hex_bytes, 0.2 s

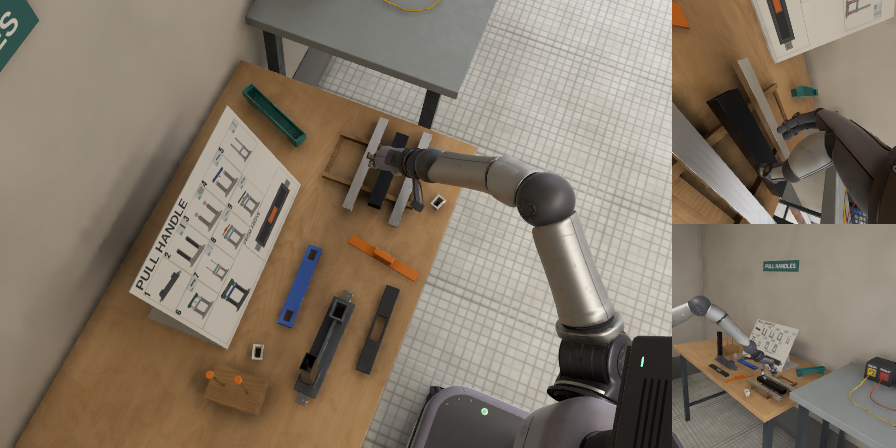R 136 1279 657, 14 93 33, -93 1 36, 47, tips 12 9 105, 20 69 106, 5 69 105, -9 34 55. Base. Camera 1349, 1 93 37, 100 -1 0

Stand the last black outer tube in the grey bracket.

7F48008118017F08106A78008008008008008008008008008008008007FC800800
